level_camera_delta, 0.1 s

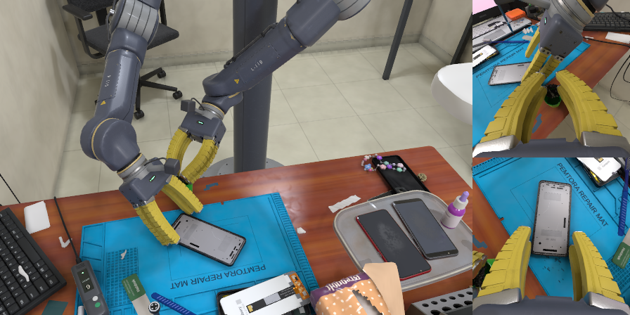R -112 647 498, 58 77 -28, -44 0 -90, 71. L -128 597 598, -41 47 -79, -89 0 46, 18. Camera 669, 0 67 74, 100 0 0

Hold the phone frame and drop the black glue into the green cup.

R500500500500500500497 L500500500500500500519
